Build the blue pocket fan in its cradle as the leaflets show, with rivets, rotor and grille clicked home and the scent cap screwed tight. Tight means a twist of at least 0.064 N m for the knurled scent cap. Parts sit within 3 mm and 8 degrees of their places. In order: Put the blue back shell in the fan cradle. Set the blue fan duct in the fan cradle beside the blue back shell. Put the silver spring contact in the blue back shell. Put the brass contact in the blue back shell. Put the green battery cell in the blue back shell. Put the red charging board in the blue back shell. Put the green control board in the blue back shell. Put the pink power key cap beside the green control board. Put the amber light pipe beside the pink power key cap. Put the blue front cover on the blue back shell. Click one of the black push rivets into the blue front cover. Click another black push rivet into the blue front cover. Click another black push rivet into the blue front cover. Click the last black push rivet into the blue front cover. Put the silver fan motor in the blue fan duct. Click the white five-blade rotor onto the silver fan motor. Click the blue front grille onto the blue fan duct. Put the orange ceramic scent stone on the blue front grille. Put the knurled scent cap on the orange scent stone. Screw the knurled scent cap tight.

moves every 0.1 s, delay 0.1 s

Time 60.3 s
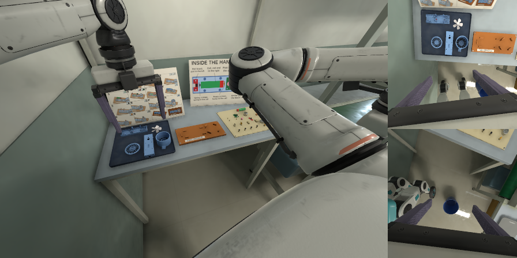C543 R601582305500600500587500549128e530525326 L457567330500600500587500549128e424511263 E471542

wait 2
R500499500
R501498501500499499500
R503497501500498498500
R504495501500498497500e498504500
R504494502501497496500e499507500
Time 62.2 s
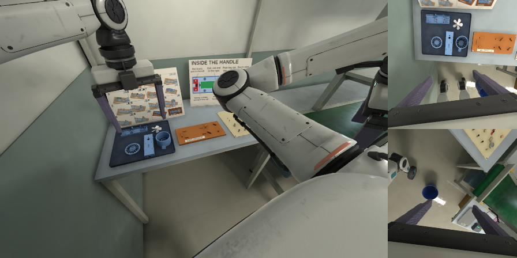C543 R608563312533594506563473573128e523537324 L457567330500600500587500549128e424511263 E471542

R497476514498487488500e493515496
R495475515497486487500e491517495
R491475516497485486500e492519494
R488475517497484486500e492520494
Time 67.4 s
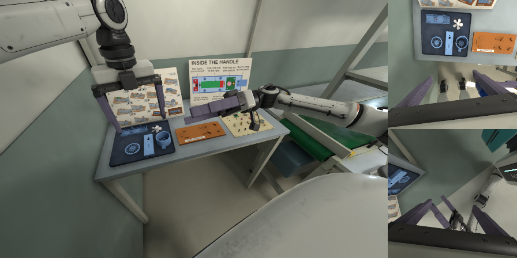C543 R493557325405510469517436425128e616548299 L457567330500600500587500549128e424511263 E471542

R493491521554494503500
R493488501546487502500e486508514
R493489483535482500500e485502516
R495492471528478498500e484500517
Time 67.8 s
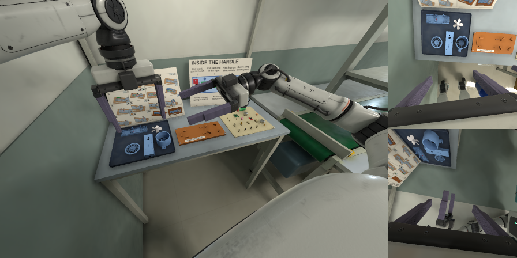C543 R490554334407527477527511404128e611553304 L457567330500600500587500549128e424511263 E471542

R499496466524476497500e481501518
R503498465521475496500e480499518
R506499467520476496500e480496517
R509500472520476495500e480493517
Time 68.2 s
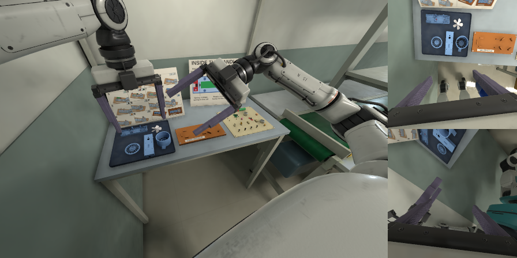C543 R490551320420543459558543431128e602553312 L457567330500600500587500549128e424511263 E471542

R512502477520477494500e481489516
R513503483520478494500e481487515
R514504488520479494500e480486514
R514504494520481493500e482486512
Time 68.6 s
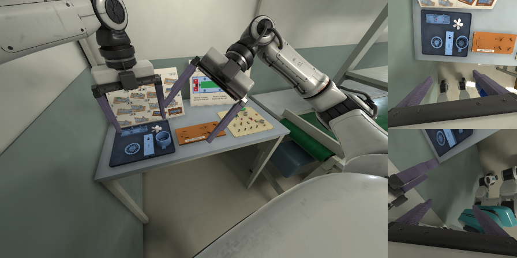C543 R494552310440563451580553471128e594548319 L457567330500600500587500549128e424511263 E471542

R514505501519483492500e485484510
R513506507518484492500e485481509
R511507512517486492500e488481507
R509509517515489493500e492481504 Le500499500
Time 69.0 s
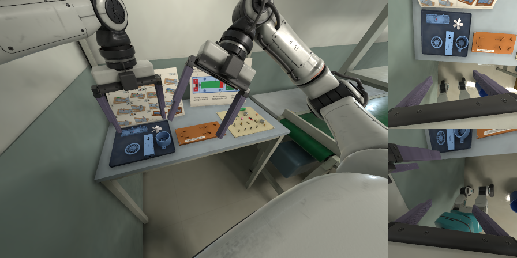C543 R501554310461583459588546510128e587541324 L457567330500600500587500549128e424511263 E471542

R508510521513491493500e495483502
R507511523512493494500e499485500
R507512524510495495500e500486499
R507511524508496495500e500488499
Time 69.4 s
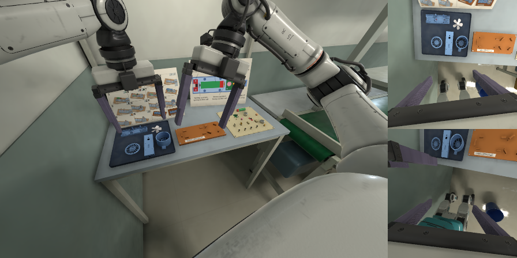C543 R504559319475593473589533531128e584534325 L457567330500600500587500549128e424511263 E471542

R508511523508497495500e502488498
R508511522507498496500e502491498
R509510521506498496500e502492498
R509509521506498496500e502492498
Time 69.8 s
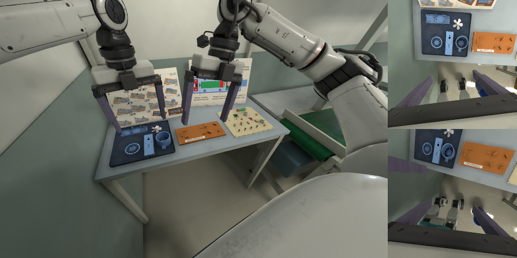C543 R508564329484597483589522539128e585529324 L457567330500600500587500549128e424511263 E471542

R509508520506498496500e502493498
R510508518505498496500e502494498
R510507517505498497500e502495498
R510506515504498497500e502495498
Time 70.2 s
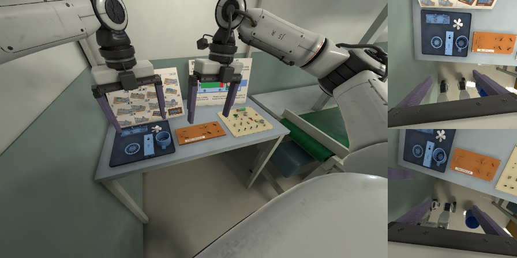C543 R512568338490599490589513544128e586526323 L457567330500600500587500549128e424511263 E471542

R510505513504498497500e502495498
R509504513504499497500e502495498
R509504511503499497500e501497499
R508503510502499497500e501497499
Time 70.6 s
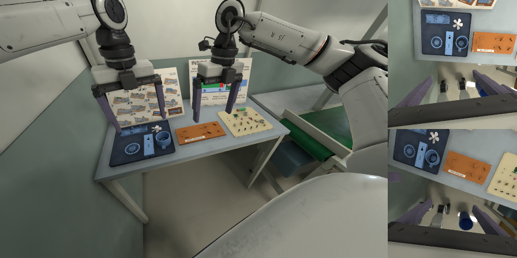C543 R516570344495600496588506547128e587524322 L457567330500600500587500549128e424510263 E471542

R507503509502499498500e501497499
R505502507502499498500e501497499
R504502505e501498499
R503501504501499499500e501498499
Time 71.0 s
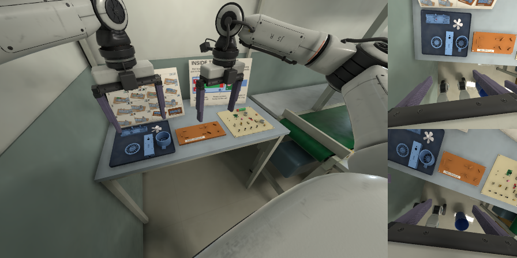C543 R519571348499600499588502548128e587523322 L457567330500600500587500549128e424511263 E471542

R502501503
hold
hold
R501500500
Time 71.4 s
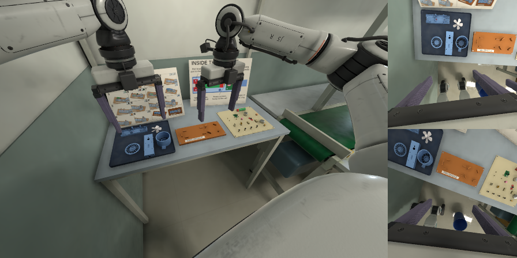C543 R520572349500600500587501549128e588522322 L457567330500600500587500549128e424511263 E471542

hold
hold
E506502
E527512
E557525
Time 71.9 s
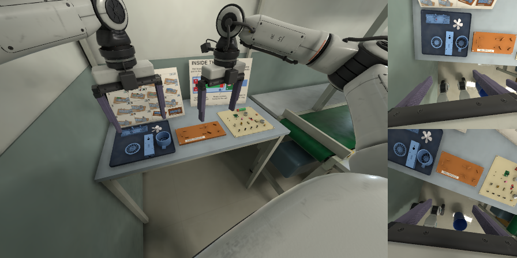C543 R521572349500600500587501549128e588522321 L458567330500600500587500548128e425511263 E471542

E584538
E595543
E585538
E557525
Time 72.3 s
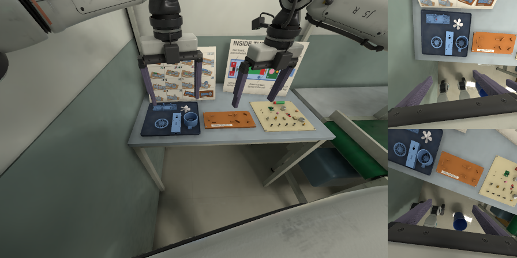C550 R556569339500600500598501520128e612519292 L490564339500600500598500520128e438508286 E489550

hold
hold
hold
hold
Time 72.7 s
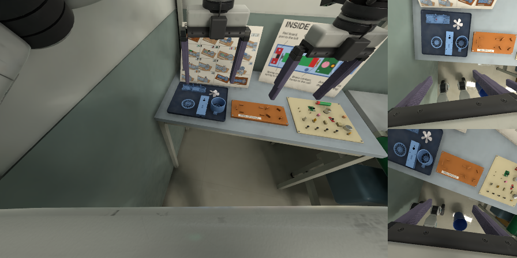C555 R576567327499600500600501501128e622518270 L511562340500600500600500501128e450506297 E500555

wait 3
B501500496
B502500490
B504500481
B506500473
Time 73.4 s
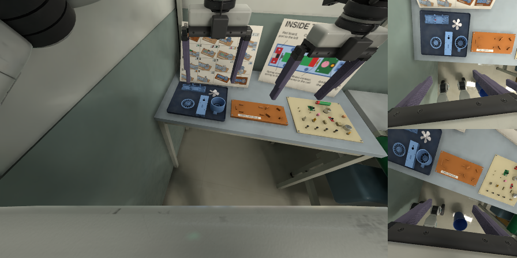C555 R576567326500600500600500501128e622518270 L512562340500600500600500500128e451506298 E500555

L501500500 B507500466
B509500459
R501500499 B510499452
L501500500 B511499445
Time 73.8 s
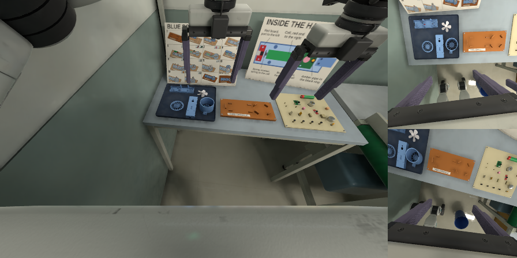C555 R576567326500600500600500501128e622518270 L512562340500600500600500500128e451506298 E500555

B513499439
B514499434
R500500500500501499500 B515499431
B515499427
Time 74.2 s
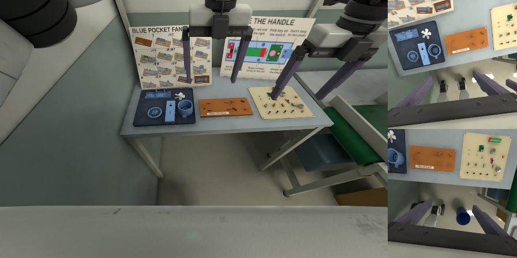C555 R576567326499600500600501501128e622518269 L512562340500600500600500500128e451506298 E500555

R500500500500500500500 L501500500 B516499423
B516499421
B517499420
B517499419
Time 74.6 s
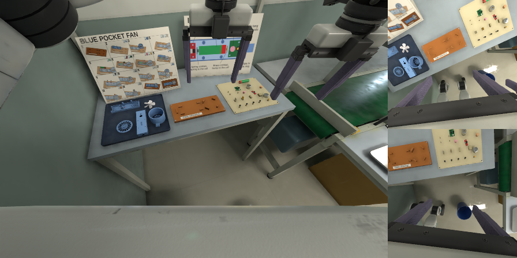C556 R576567326500600500600500500128e622518269 L512562340500600500600500500128e451506297 E500555

B517499419
B517499420
B516499422
B516498425
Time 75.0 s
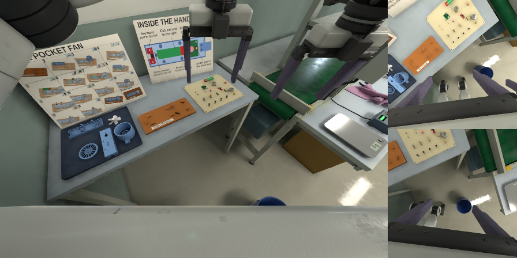C555 R576567326500600500600500500128e622518269 L512562340500600500600500500128e451506298 E500555

B515499428
L500500500 B514499432
B513499437
B512499442
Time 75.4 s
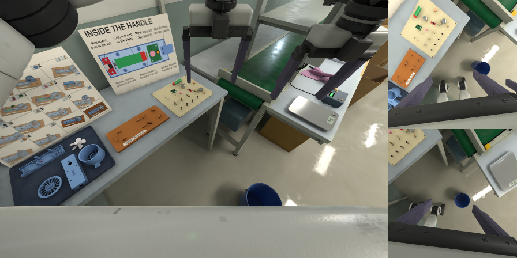C556 R576567326500600500600500500128e622518269 L512563340500600500600500500128e451506297 E500555

B511500448
B510500455
L499500500 B508500462
L499500500 B506500469
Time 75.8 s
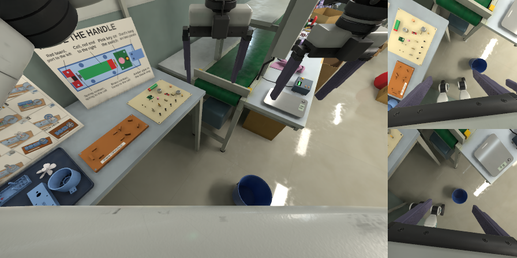C555 R576567326500600500600500500128e622518269 L512562340500600500600500500128e451506298 E500555

B505500477
R499500500 B503500485
R498500501 L499500501 B502500493
B504500498
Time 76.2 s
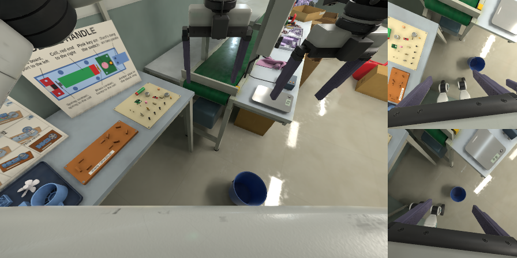C556 R576567326500600500600500500128e622518269 L512563340500600500600500500128e451506298 E500555

L499500500 B513500500
B525500501
B537500501
B547500500
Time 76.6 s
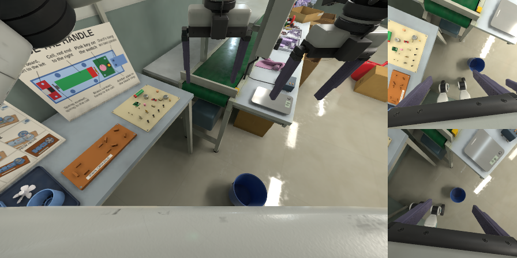C555 R576567327500600500600500500128e622518270 L512562340500600500600500500128e450506298 E500555

B554500500
B559500501
B562500501
B564500501
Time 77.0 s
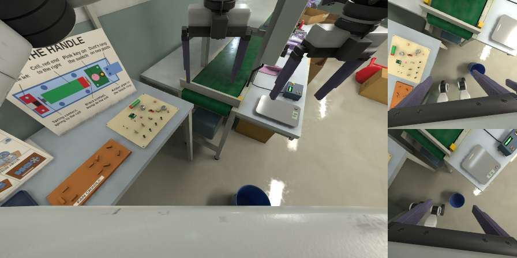C555 R576567326500600500600500500128e622518270 L512562340500600500600500500128e450506298 E500555

B562500501
B558500501
B552500500
B545500500
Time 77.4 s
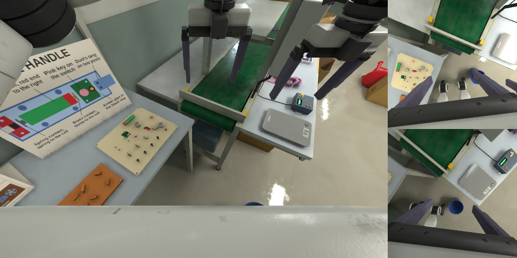C556 R576567326500600500600500500128e622518269 L512563340500600500600500500128e451506297 E500555

B536500501
B525500501
B512500500
B503500502
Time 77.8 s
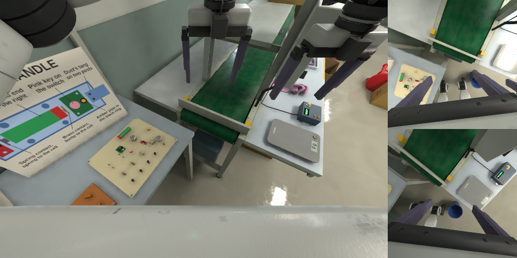C556 R576567326500600500600500500128e622518269 L512563340500600500600500500128e451506297 E500555

B499500508
B499500516
B500500525
R499500501500499500500 L499500501 B501500533
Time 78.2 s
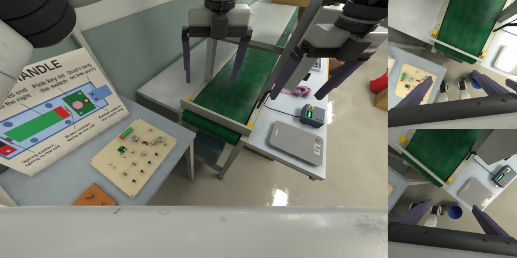C555 R576567326500600500600500500128e622518270 L512562340500600500600500500128e451506298 E500555

B501500540
L499500500 B500500548
B500500555
L499500500 B500500561
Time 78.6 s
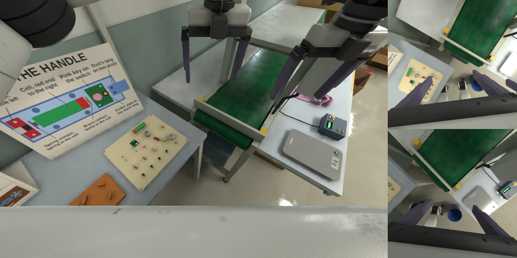C556 R576567327500600500600500501128e621518270 L511563340500600500600500500128e450506298 E500555

B500500566
R499500501 B500500570
B500500574
B500500577
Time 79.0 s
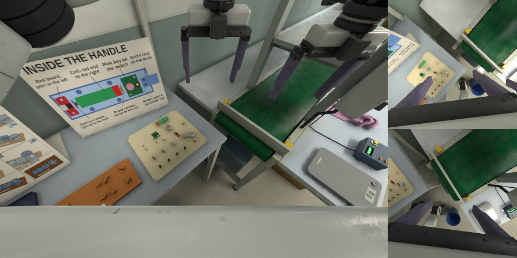C556 R576567327500600500600500501128e621518270 L511563340500600500600500500128e450506298 E500555

L499500500 B500500579
B500500580
B500500581
B500500580
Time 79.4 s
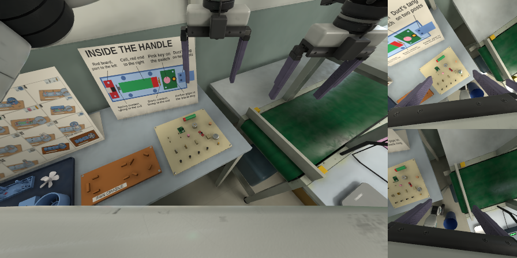C556 R576567327500600500600500501128e621518270 L511563340500600500600500500128e450506298 E500555

B500500578
B500500575
B500500572
B500500568
